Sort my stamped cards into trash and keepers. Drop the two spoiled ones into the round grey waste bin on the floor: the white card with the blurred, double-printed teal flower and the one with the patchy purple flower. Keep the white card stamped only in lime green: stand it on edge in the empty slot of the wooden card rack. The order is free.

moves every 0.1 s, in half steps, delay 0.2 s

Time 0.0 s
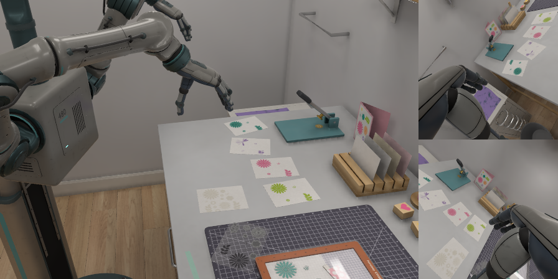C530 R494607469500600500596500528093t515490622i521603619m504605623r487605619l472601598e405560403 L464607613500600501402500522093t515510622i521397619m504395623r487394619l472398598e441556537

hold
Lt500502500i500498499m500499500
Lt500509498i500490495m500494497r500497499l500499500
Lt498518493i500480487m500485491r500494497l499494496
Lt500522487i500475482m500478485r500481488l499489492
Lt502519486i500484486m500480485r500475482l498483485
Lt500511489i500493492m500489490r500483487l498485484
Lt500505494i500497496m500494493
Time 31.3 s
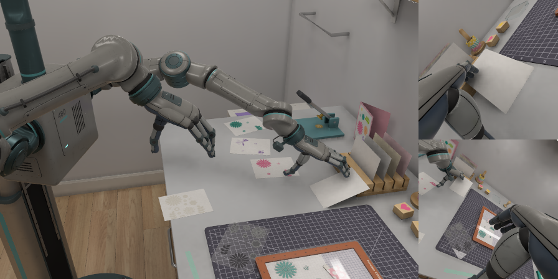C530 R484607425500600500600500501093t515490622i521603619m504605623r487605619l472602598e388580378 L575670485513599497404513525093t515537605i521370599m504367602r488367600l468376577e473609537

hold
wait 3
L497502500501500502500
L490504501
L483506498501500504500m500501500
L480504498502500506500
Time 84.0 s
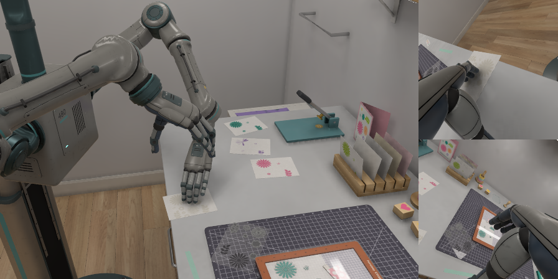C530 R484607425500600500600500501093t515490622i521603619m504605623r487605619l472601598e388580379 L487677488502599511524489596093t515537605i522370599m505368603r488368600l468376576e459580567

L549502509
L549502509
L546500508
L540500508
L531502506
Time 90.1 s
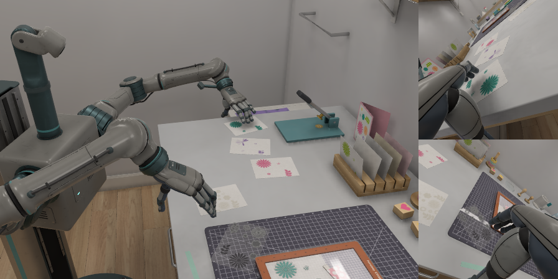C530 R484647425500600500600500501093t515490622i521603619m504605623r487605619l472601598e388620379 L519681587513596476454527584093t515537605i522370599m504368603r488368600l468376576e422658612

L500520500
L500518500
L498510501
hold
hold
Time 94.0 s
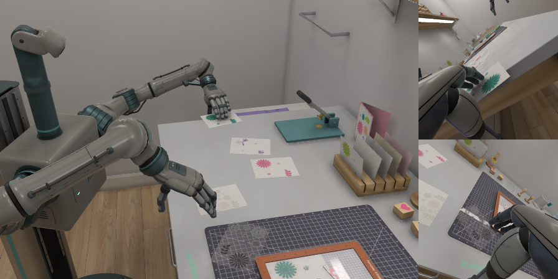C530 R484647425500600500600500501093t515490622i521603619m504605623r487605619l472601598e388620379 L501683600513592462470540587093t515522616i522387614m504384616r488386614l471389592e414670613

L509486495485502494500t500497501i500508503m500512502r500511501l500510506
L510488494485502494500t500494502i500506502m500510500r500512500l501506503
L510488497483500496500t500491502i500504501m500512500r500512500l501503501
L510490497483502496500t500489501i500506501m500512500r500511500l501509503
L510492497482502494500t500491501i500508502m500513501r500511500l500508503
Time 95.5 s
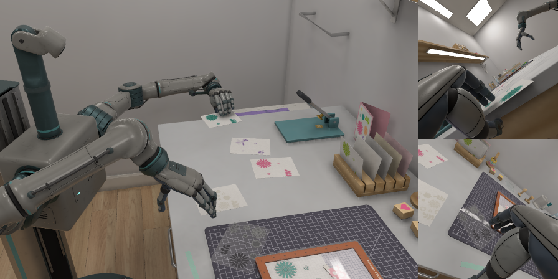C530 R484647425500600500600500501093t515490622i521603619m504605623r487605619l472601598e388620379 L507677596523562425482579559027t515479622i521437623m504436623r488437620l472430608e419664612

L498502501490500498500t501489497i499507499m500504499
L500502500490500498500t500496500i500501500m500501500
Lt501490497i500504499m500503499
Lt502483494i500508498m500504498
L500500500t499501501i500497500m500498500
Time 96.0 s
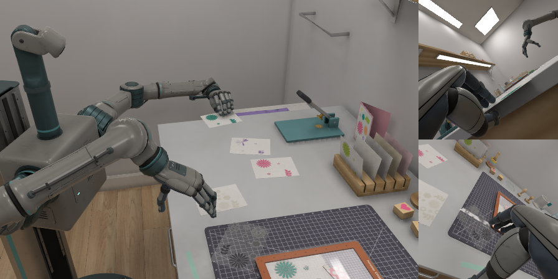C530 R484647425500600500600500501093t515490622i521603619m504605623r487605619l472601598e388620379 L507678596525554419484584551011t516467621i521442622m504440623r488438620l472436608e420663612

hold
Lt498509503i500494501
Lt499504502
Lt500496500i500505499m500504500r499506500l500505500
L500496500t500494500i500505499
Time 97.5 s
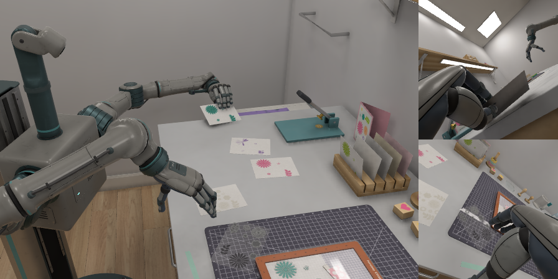C530 R484647425500600500600500501093t515490622i521603619m504605623r487605619l472602598e388620379 L507668598525552418485586549000t515457621i521445621m504446622r488449620l472447607e420663612

L500482503499500498500r500502499
hold
Lt501491496
hold
hold
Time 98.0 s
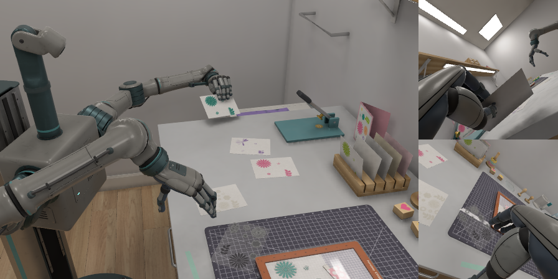C530 R484647425500600500600500501093t515490622i521603619m504605623r487605619l472601598e388620379 L507662599525551417486586549000t515458621i521446621m504447622r487450619l472448607e420662612

L496502514497496503500
L490504532497492505500t501492497m500501499r501500500
L482512554496486511500
L478522570497482515500
L473540583498476520500
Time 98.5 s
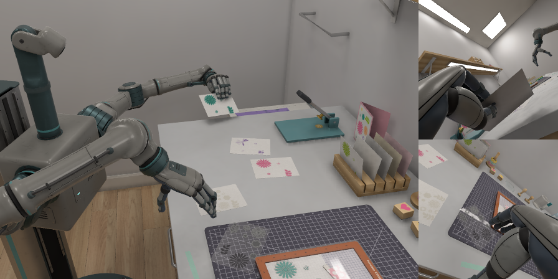C530 R484647425500600500600500501093t515490622i521603619m504605623r487605619l472601598e388620379 L505663605528550418479587545000t515458621i521446621m504447622r488449619l472448607e418665612

L472556586499472524500t500492497i500505498
L473576580502472524500
L474590569505474525500
L475602555508474525500
L479608544511474525500
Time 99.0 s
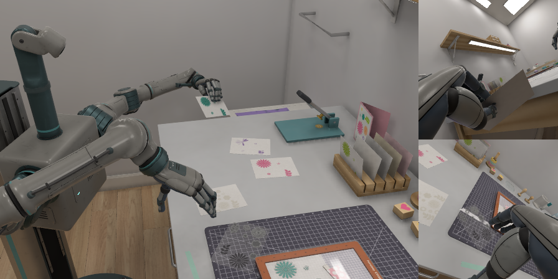C530 R484647425500600500600500501093t515490622i521603619m504605623r487605619l472601598e388620379 L498678625535556425453580537000t515458621i521447621m504447622r488449620l472448607e414669613

L481612534512476524500
L483612527512478521500
L484618521514478523500
L486618517515478521500
L486616512515478521500
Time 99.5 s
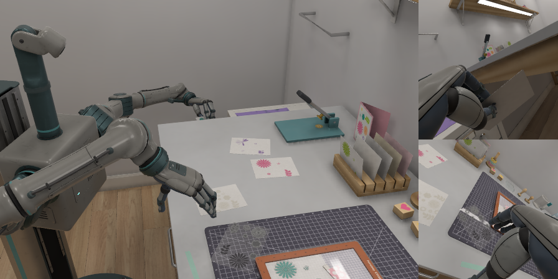C530 R484647425500600500600500501093t515490622i521603619m504605623r487605619l472601598e388620379 L493709636536570439429563530000t515458621i521447621m504447622r488449620l472448607e407675612

L485616510516478523500
L485616507518478521500t501493497m500502499r499501500e475524492
L485616504518478519500
L485616504518476519500
L484616503519476520500
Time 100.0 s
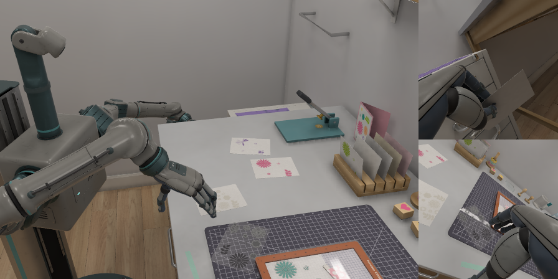C530 R484647425500600500600500501093t515490622i521603619m504605623r487605619l472601598e388620379 L488746639530586459411541520000t515458621i521447621m504447621r487449620l472448607e400682610

L483616501521474522500
L482616500522472520500
L480614501524468519500
L478608502524468519500
L478594502523470518500
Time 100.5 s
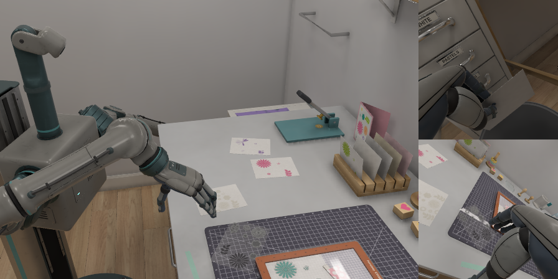C530 R484647425500600500600500501093t515490622i521603619m504605623r487605619l472601598e388620379 L484776640520596480402522504000t515459621i521447621m504447621r487449620l472448607e398687608

L481576503520472515500
L487552503515478508500
L491532502509486505500
L494516502505492503500
hold
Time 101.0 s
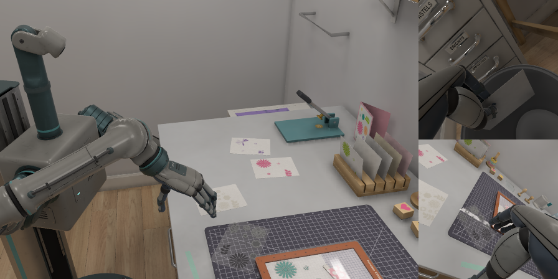C530 R484647425500600499600500501093t515490622i521603619m504605623r487605619l472601598e388620379 L479797641510600500402510482000t515459621i521447621m504447621r487449620l472448607e398693605

Lt500493498r501502499
hold
Lt500495498i500503499r500501500
Lt500498499i500501500m500501500
L500502500t500501499i500499500m500499500r499498500l500499500
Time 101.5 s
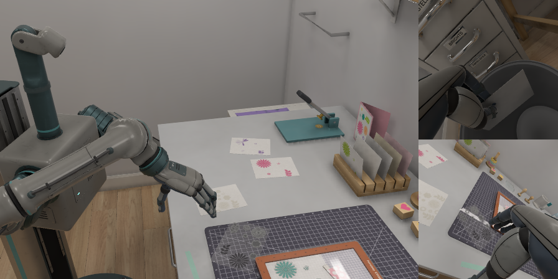C530 R484647425500600500600500501093t515490622i521603619m504605623r487605619l472601598e388620379 L478799641509600502402509480000t515459622i521447621m504447621r488450619l472448607e399693605

L500504500t500503500i500497501m500496500r500497500l500497501
Lt500505500i500495501m500494500r500493500l500495501
L500492500t500517501i500482502m500486501r500480500l500481501
L500478500t500527501i500475502m500475502r499471500l499470499
L502458499499502498500t500536500i500465499m500469502r500464500l500466495
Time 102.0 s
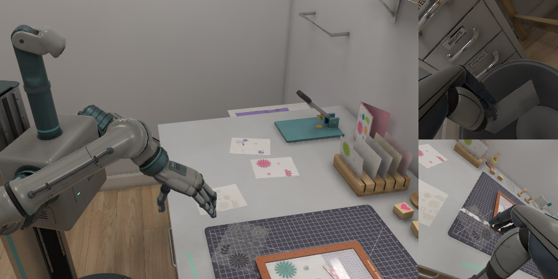C530 R484647425500600500600500501093t515490622i521603619m504605623r487605619l472601598e388620379 L478799641509600502402509480005t515463621i521443622m504443621r487444620l472444607e399693605

L503438497497506497500t500538498i500466495m500459498r501466499l499468490
L505418493496512493500t500535495i500463487m500458490r501461490l499469484
L508402491495520488500t500531491i500462479m500462483r501464483l497468474
L514390491492528484500t498527485i500475482r500470480l498478479
L516384492489532481500i500486488m500489491e456480497
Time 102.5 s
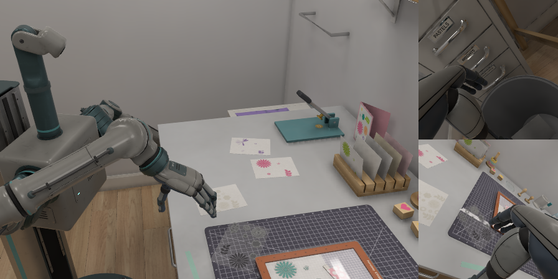C530 R484647425500600500600500501093t515490622i521603619m504605623r487605619l472601598e388620379 L479782641513599500402513487093t515514620i521391616m504389619r487390616l471395596e394682610

L519382489489534481500t500511490i500494494m500492493r500493493l499495493
L523382486489534481500
L526382481490534482500t502503496i500498498
L527386480492532484500
L532386476492532484500
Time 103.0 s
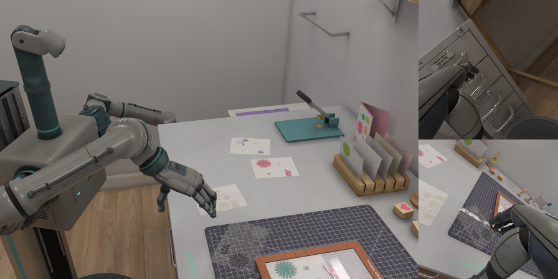C530 R484647425500600500600500501093t515490622i521603619m504605623r487605619l472601598e388620379 L485746636529594484407531518093t515537605i521369599m504368603r487368599l468376576e384673611

L534386472493532485500
L536388465495532488500
L538392461497532490500
L542396457498532491500
L544396450501530494500
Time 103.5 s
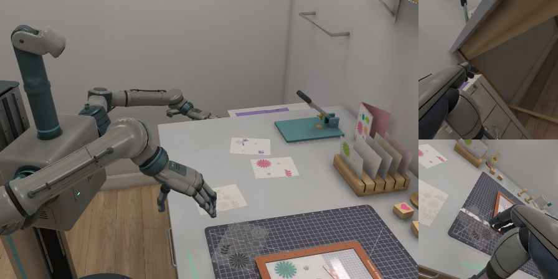C530 R484647425500600500600500501093t515490622i521603619m504605623r487605619l472601598e388620379 L494718628534590472419543540093t515537605i521369599m504368603r487368599l468376576e387669612

L546400443503530497500
L545406439504530499500
L548410429508530501500
L547418422513530503500
L548426411517532504500
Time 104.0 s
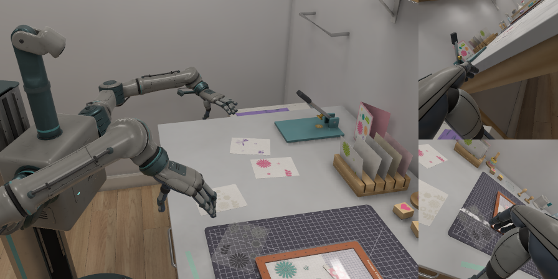C530 R484647425500600499600500501093t515490622i521603619m504605623r487605619l472602598e388620379 L505690613528590466436544563093t515537605i521369599m504368603r487368599l468376576e400663615

L547436403519530507500
L545450395523528509500
L541462387527530511500
L536480381533528514500
L531494381536526515500
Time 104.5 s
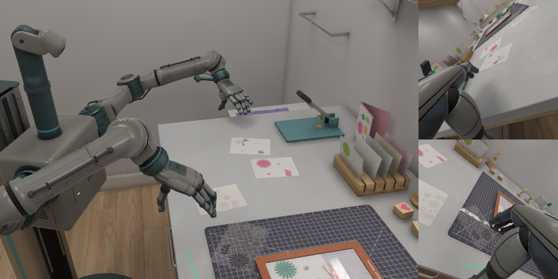C530 R484647425500600499600500501093t515490622i521603619m504605623r487605619l472601598e388620379 L518672584511597481458522588093t515537605i521369599m504368603r487368599l468376576e425654611

L525504390532524513500
L518512407527520511500
L511512436522512508500
L507508458514508504500
L502504480
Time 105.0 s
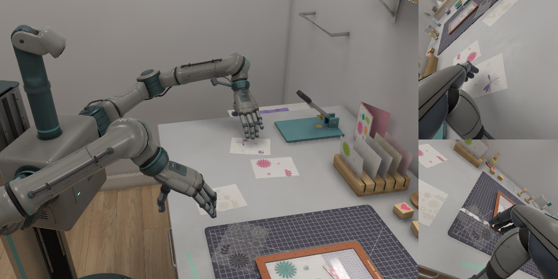C530 R484647425500600499600500501093t515490622i521603619m504605623r487605619l472601598e388620379 L524673559498600507475493596093t515537605i521369599m504368603r487368599l468376576e442647602

hold
L500502500500500500500
hold
hold
L500506500
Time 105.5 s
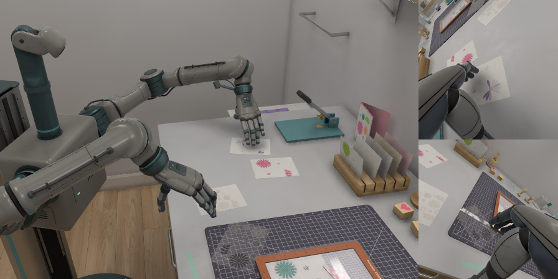C530 R484647425500600500600500501093t515490622i521603619m504605623r487605619l472601598e388620379 L525674556498599511477488597093t515537605i521369599m504368603r487368599l468376576e446646599

L498512501
L498516501
L500516500
hold
hold
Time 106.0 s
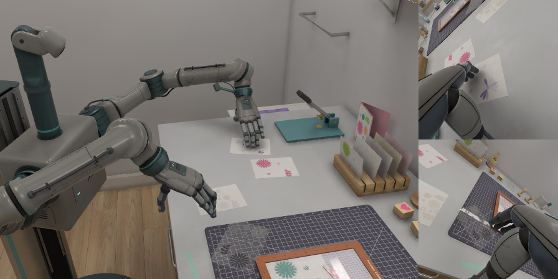C530 R484647425500600500600500501093t515490622i521603619m504605623r487605619l472601598e388620379 L525677556497599511477489597093t515537605i521369599m504368603r487368599l468376576e445647599

L500502500
Lm501501500
hold
Lm501501501
L501502507501498502500
L498502517500496500500
L499502533500492500500
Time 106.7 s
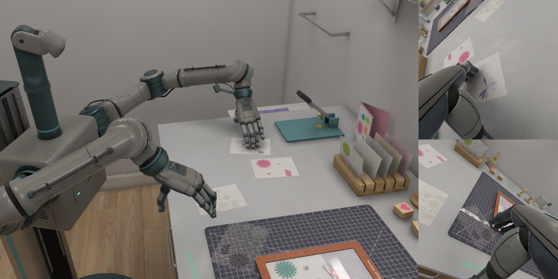C530 R484647425500600500600500501093t515490622i521603619m504605623r487605619l472601598e388620379 L525677556497599511476489597093t515537605i521369599m504367602r487368599l468376576e445647599

L499502548501488502500
L499502561501484502500
L497502565500482500500m499503502
L497502568502480499500
L497500568503482500500
